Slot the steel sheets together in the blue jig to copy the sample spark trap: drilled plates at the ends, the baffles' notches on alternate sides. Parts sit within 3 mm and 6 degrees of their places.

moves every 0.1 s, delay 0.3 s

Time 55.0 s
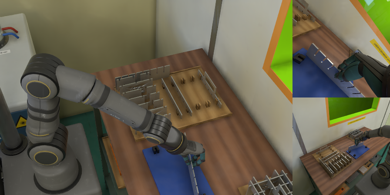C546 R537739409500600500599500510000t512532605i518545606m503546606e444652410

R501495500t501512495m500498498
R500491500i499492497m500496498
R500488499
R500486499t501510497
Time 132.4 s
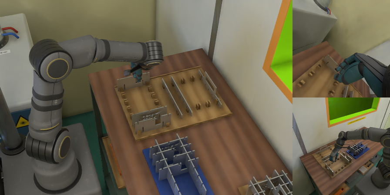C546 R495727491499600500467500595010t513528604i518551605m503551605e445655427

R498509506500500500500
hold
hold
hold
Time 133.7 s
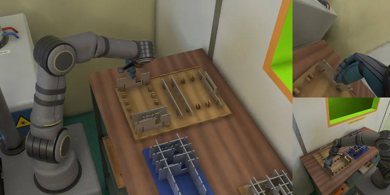C546 R490738503500600501468499595010t513528604i518551605m503551605e446658436

hold
hold
Rt500503500i500497500m500498500
Rt500505500i500495500m500496500
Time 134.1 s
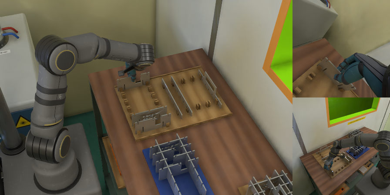C546 R491740503500600501468499595010t513528604i518551605m503551605e447658436

Ri500494500
Rt500505500i500494500m500496500
Rt500505500i500494499m500496500
Rt500499500i500499499m500496500
Rt500502499i500497499m500500499
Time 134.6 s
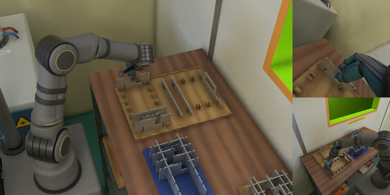C546 R491740503500600501468499595002t513532604i518546606m503547605e447658436

Rt501507497i499495498m500500499
Rt501513496i499492498m500499499
Rt501513496i499492497m500498499
Ri500491497m500497499
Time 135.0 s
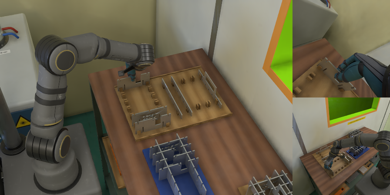C546 R491740503500600501468499595001t513531605i518545606m503545605e447658436

Rt501511496
hold
R500498499
R500495499
R500489499
R501481499
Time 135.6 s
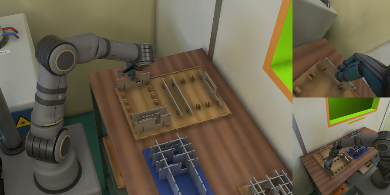C546 R491740503500600501468499595000t513534605i519544606m503545605e447658436

R501471499
R501463499
R500461499
R500462499
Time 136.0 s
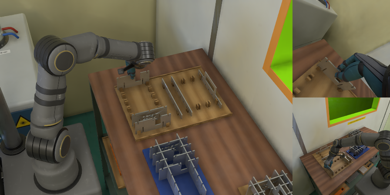C546 R491737503500600501468499595000t513534605i519544606m503545605e446657435

R500469499
R501476499
hold
R501492500
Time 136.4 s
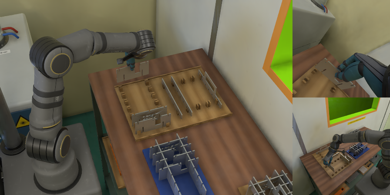C546 R490726503500600501468499595000t513533605i519544606m503546605e445656431

hold
hold
hold
R503495494500504500500
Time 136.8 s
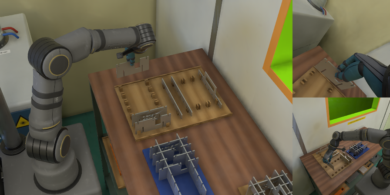C546 R491721503500600501468499595000t513533605i519544606m503546605e444655429

R505491488500509500500
R508489480500517500500
R510490473501523500500
R513493466501530500500
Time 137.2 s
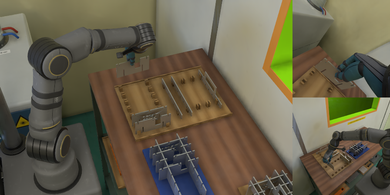C546 R491720502500600501471500596000t513533605i519544606m503546605e444654428

R516495460501535500500
R519497454501541500500
R521498450501545500500
R522498448501547499500
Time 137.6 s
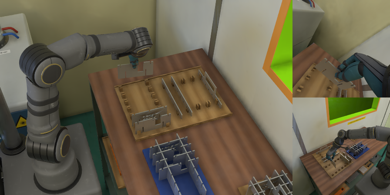C546 R494718494501600501493499600000t513533605i519544606m503546605e442653420

R522498447501548499500
R522498446501549499500t502511496m501496498
R522498446500549499500
R523498446500549499500
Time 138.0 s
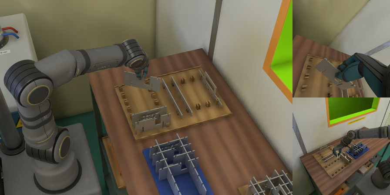C546 R500718479501600502539498592000t513533605i519544606m503546605e437652404

R523499446499550498500
R523499445499550498500
R523500445499550499500
R523500445499550499500e488500519
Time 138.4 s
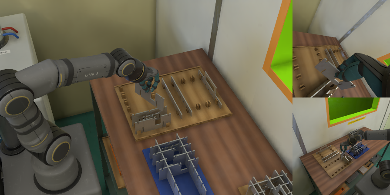C546 R506717463502600502579497561000t513533605i519544606m504546605e427653397

R523500445499550499500
R523500445499550499500
R523499445499550499500
R523499445498550499500
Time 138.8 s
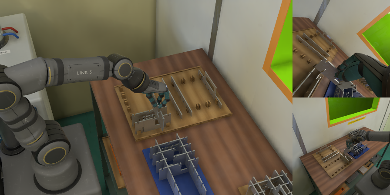C546 R514718444504600500600496507000t513533605i519544606m504546605e419654403

R523499445498550499500
R523500445498550499500
R523500445498549499500
R522501448498547500500
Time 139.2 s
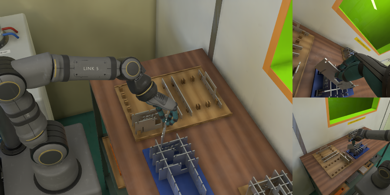C546 R520717428504600497590495457000t513533605i519544606m504546605e424652409

R521502451498544500500
R519505456498540500500
R516507462499534500500
R513511470499527500500
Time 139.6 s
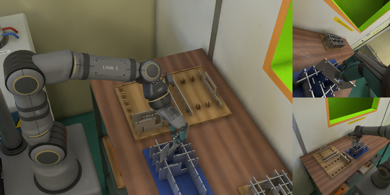C546 R526717414502600495563494422000t513533605i519544606m504546605e433652412

R509513478499520500500
R506511486499513500500
R503507493
hold
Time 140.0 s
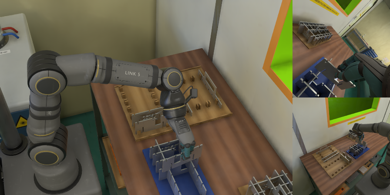C546 R531720402500600493532494405000t513533605i519544606m504546605e445653413

hold
hold
hold
hold
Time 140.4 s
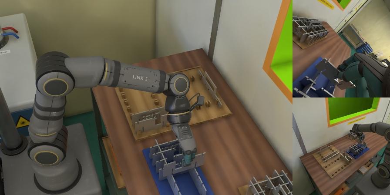C546 R532722400500600492523493403000t513533605i519544606m504546605e450654413

R500500501500499501500
R500500502499499501500
R500501502
R500502501
R500503500
R500505500
R500505500
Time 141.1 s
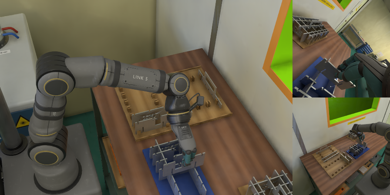C546 R532723400499600492524492403000t513533605i519544606m504546605e450654413

R500506500
hold
hold
hold
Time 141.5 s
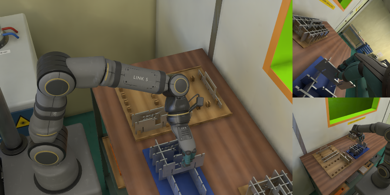C546 R532724400499600492524492403000t513533605i519544606m504546605e451654413

hold
R501504499
R501509499t503511496
R501516499
R501522500
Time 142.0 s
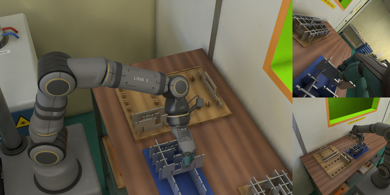C546 R532725400499600492524492403000t513533605i519544606m504546605e451654413

R500525500
R500526500
R500523499500499499500
R500519499
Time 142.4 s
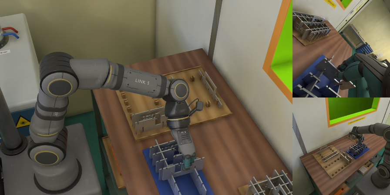C546 R532729400499600492524492403000t514533605i519544606m504546605e453654413

R500512499
R500507500500500500500
hold
hold
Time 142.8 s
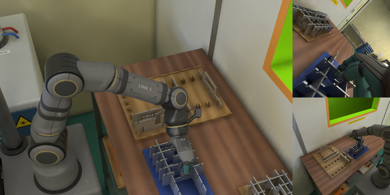C546 R532737400499600491525492404000t514533605i519544606m504546605e456655414

hold
hold
Rt501506498i499496498m500498499
Rt500499500i500499500m500499500
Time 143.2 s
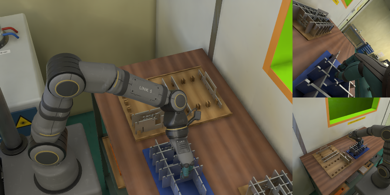C546 R532738400499600491525492403000t514533605i519544606m504546605e456655414

Ri500501500m500501500
Rt500499500i500502500m500502500
Rt500498500i500503500m500503500
Rt500497500i501507501m500503500
Rt500496499i501512500m500503500
Rt500498500i500513499
Ri499507499
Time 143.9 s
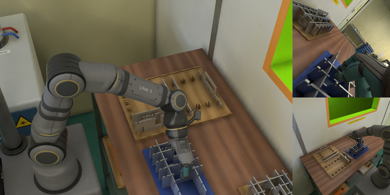C546 R532738400499600491525492403003t513530605i519544606m504548605e456655414

Rt499500500i499499499
R501495500
R501487500i499496499
R499478503
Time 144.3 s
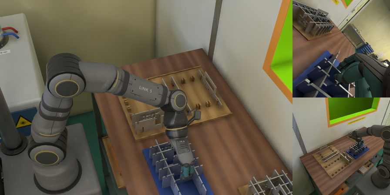C546 R532738400499600491525492403012t513528605i519555606m504550605e456655414

R496470509
R490469522501499500500
R483475538502498500500
R477484552503498500500
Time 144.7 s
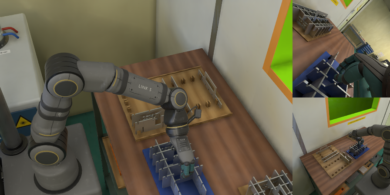C546 R532736400499600491525492403010t513528604i518551605m504550605e455655414

R474492559503497500500
R472497562503497500500
R471499563504497501500
R471500563504498501500
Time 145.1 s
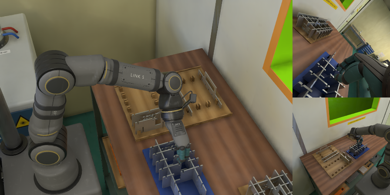C546 R528727410500600493526493404010t513528604i518551605m504550605e449653414

R471501564504498501500
R473503561503498501500
R475507556503497501500
R480512545
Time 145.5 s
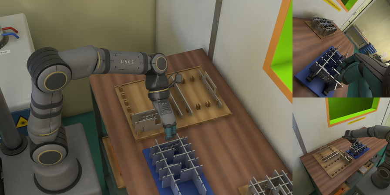C546 R518727431500600497529497404010t513528604i518551605m504550605e446653417

R486517531
R492517519502499500500
R496512509
hold
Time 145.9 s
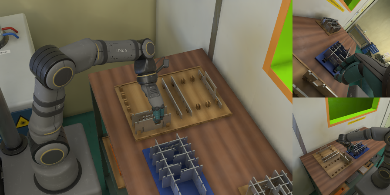C546 R511728447500600499531499405010t513528604i518551605m504550605e448654420

hold
hold
hold
R501504499499500500500
